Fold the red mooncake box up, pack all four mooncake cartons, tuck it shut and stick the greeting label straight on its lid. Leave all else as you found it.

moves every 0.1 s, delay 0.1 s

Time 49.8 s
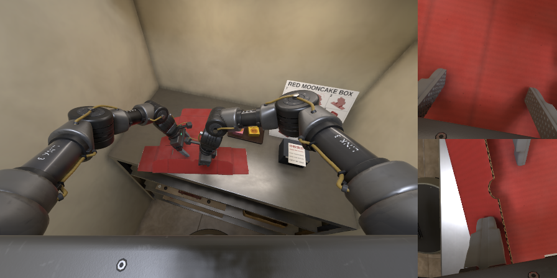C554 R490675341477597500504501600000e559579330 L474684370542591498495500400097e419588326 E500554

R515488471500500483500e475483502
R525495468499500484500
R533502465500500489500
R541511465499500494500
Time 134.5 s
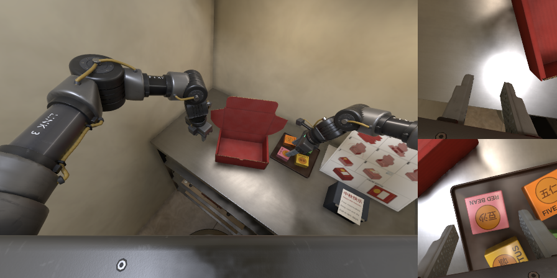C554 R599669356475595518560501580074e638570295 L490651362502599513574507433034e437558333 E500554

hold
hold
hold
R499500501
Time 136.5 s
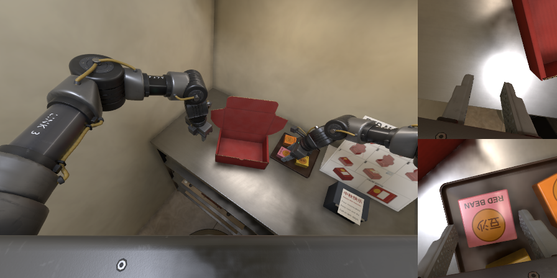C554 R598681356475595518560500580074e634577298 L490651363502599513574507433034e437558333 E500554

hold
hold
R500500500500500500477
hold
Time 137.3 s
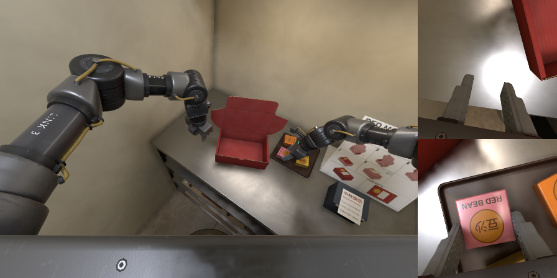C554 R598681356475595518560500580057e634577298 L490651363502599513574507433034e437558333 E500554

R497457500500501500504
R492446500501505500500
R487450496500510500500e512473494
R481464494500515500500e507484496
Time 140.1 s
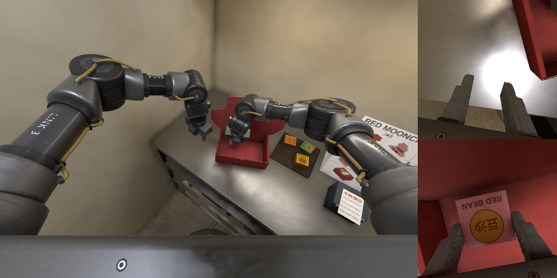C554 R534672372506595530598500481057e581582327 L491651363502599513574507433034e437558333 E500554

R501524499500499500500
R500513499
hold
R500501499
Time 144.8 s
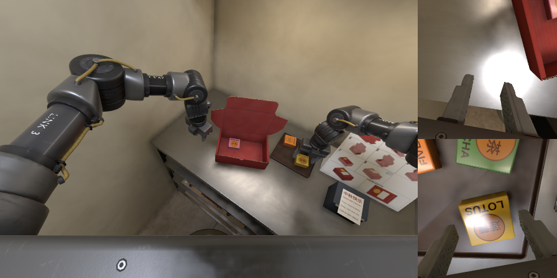C554 R616679348500600500593500463074e633578299 L490651363502599513574507433034e437558333 E500554

R499508500
R500505500
hold
hold
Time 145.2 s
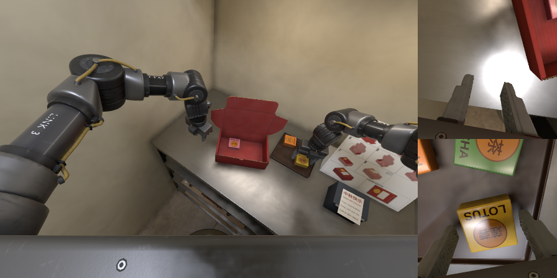C554 R616682348500600500593500463074e632579299 L490651363502599513574507433034e437558333 E500554

hold
R500500500500500500477
hold
hold
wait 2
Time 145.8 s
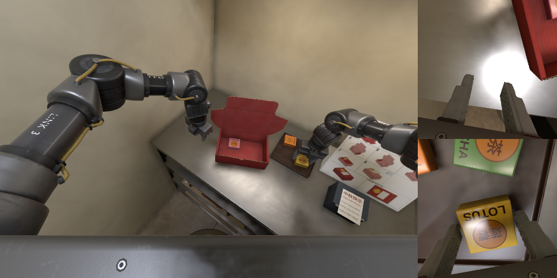C554 R616682348500600500593500463058e632579299 L490651363502599513574507433034e437558333 E500554

hold
R499488499
R498468500500500500494e510480497
R494451501e513471497
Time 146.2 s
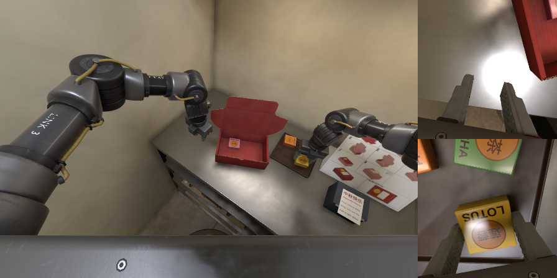C554 R616679348500600500593500463057e632579299 L490651362502599513574507433034e437558333 E500554

R486447501500499500500
R473455500500498500500
R459469502499496500500
R448483503499495500500
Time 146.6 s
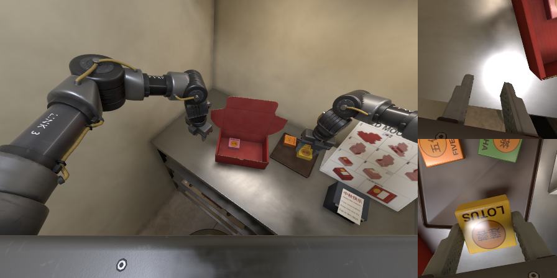C554 R610661349500600501594500465057e636569299 L490651363502599513574507433034e437558334 E500554

R443490505499495500500e476492527
R442494504500495500500e473493528
R442495505500496500500e468492530
R441498505500496501500e464495530
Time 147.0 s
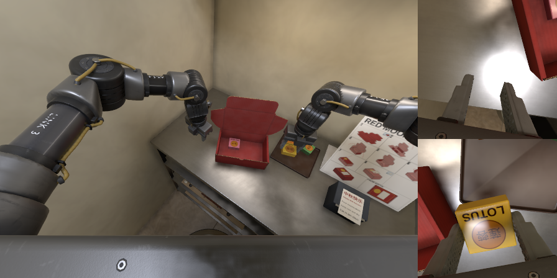C554 R589657350500600500596500471057e628567307 L490651362502599513574507433034e437558333 E500554

R442500507500496501500e461498529
R443502508e459502527
R443502508500497500500
R443502508500497500500
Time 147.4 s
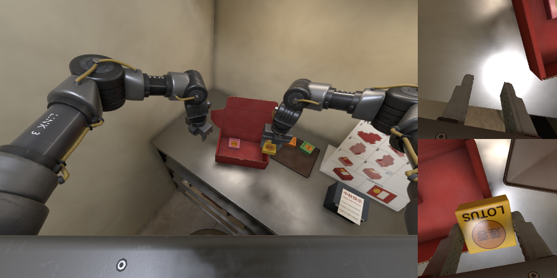C554 R567658353500600500597500475057e614566319 L490651363502599513574507433034e437558333 E500554

R443501507500496500500
R443502507500497500500
R444504507501497500500
R451512506501497500500
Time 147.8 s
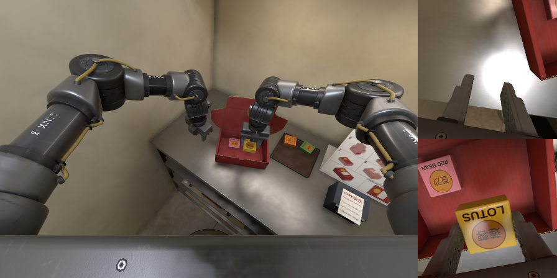C554 R545658356500600500598500479057e596568327 L490651363502599513574507433034e437558333 E500554

R461525505e459514506
R476527504
R489517502
hold
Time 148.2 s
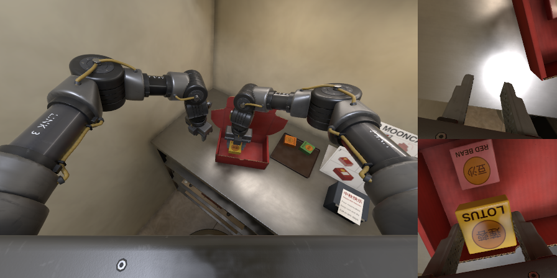C554 R531667358500600500598500482057e580573329 L491651362502599513574507433034e437558333 E500554

R501500499500499501500
hold
hold
R499513500
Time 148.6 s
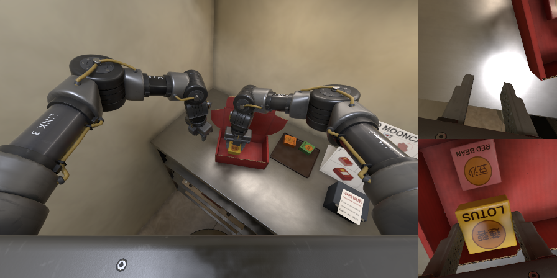C554 R531667358500600500598501482057e579574329 L490651363502599513574507433034e437558333 E500554

R499526500
R499535500
R498533501500501500500
R499524500
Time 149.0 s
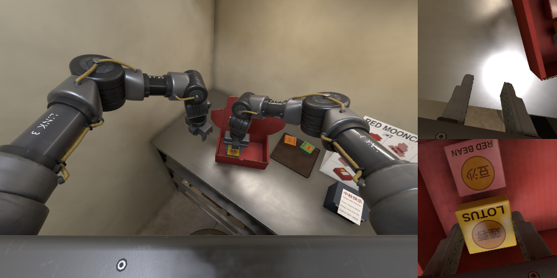C554 R531677358500600500598500482057e577579328 L490651362502599513574507433034e437558333 E500554

R499513500
R500503500501500500500
hold
hold
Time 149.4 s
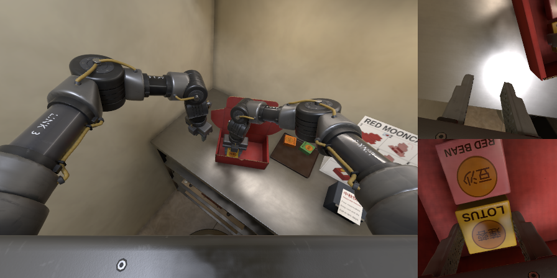C554 R531682358500600500598500482057e574583327 L490651363502599513574507433034e437558333 E500554

hold
hold
R500500500500500500517
hold
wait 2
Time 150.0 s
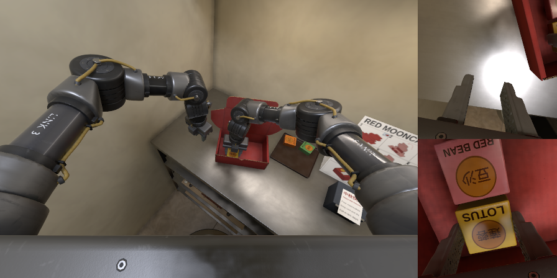C554 R531682358500600500598500482062e574584327 L490651362502599513574507433034e437558333 E500554

hold
hold
R500488499
R502467496e513479506
R506449494500499500500e523468507
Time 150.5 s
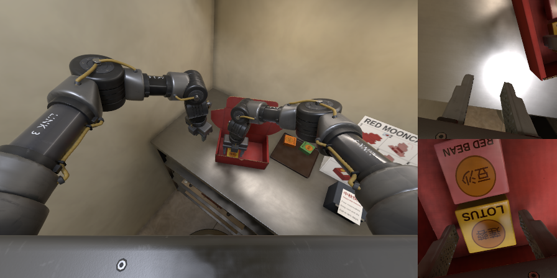C554 R531681357500600500598500482074e575583327 L490651362502599513574507433034e437558333 E500554

R511444492500498500500e526465506
R523454491501494499500
R539471491502489499500
R553488490502485498500
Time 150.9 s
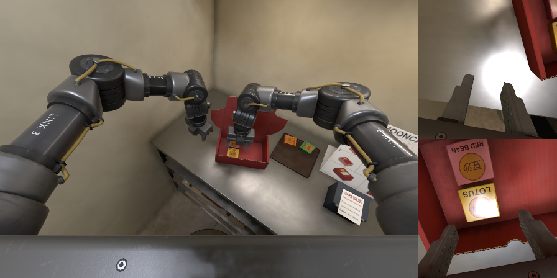C554 R535662355500600501599500485074e585571329 L491651363502599513574507433034e437558333 E500554

R559495491502483498500
R560498491503482498500
R560498491503482499500e552489477
R558498493503482499500
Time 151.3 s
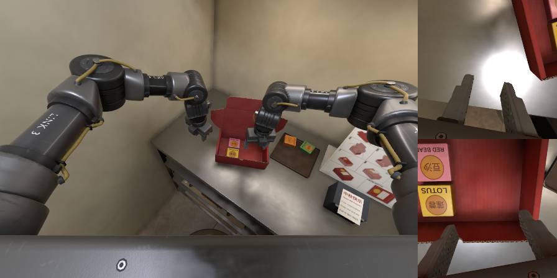C554 R556659352502600505600498506074e604567323 L490651362502599513574507433034e437558333 E500554

R557497496503481498500
R555498501504480498500
R552499507504480498500
R546500514504480498500
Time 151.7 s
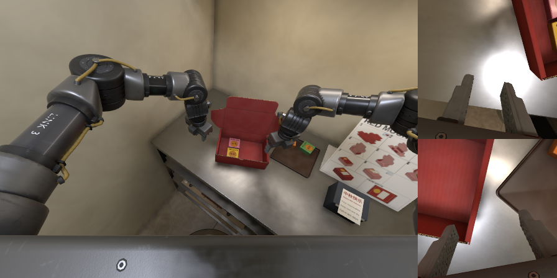C554 R578658350502599510595495531074e622563313 L490651363502599513574507433034e437558333 E500554

R540501519504480498500e518493485
R536501522504480498500e512493490
R533501525504479498500
R530502526504479498500
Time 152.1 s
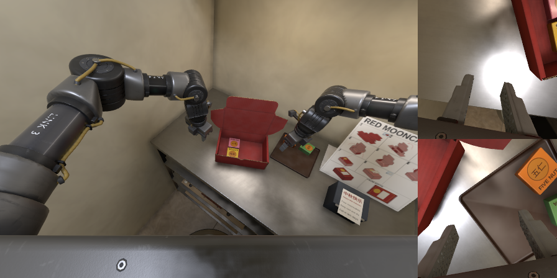C554 R594658357500599515583491555074e630561307 L490651363502599513574507433034e437558333 E500554

R527502528504480498500
R526502528504480498500
R525502528504480498500
R523503526505479498500
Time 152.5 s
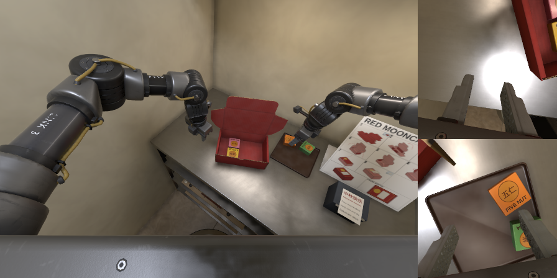C554 R605659367498598520566486574074e631560306 L490651363502599513574507433034e437558333 E500554

R521504523505480498500
R514512517504482499500
R506523511503487499500
R499526505501492499500
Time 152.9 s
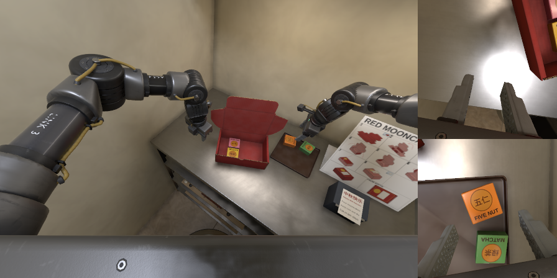C554 R613661376494597524544481588074e630562307 L490651363502599513574507433034e437558333 E500554

R497516502
R498505501
R499500500501500500500
hold
